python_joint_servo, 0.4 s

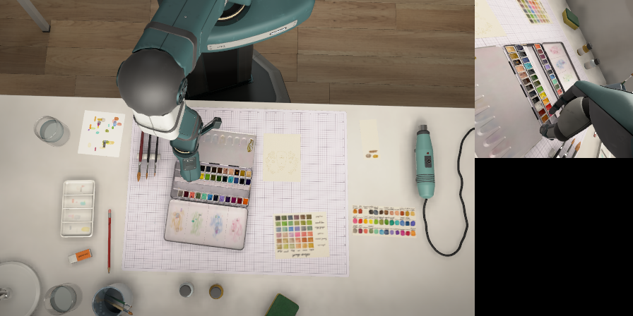R joints 34 57 134 -33 -30, 326 -184 803, -33 -14 -93, 94 -16 -30, 15, tips 15 23 125, 15 64 126, 6 43 74. Torso joints 754. Camera 573 -121 2021, -18 6 -98, 29 96 0
arm.servo_j([0.595, 0.999, 2.342, -0.576, -0.518])
arm.gripper.move(0.015)
arm.move_thumb(0.015, 0.023, 0.125)
arm.move_index(0.015, 0.064, 0.126)
arm.move_middle(0.006, 0.043, 0.074)
torso.move(0.754)

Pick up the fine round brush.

arm.servo_j([0.616, 0.979, 2.297, -0.440, -0.819])
arm.gripper.move(0.000)
arm.move_thumb(0.015, 0.034, 0.124)
arm.move_index(0.016, 0.055, 0.125)
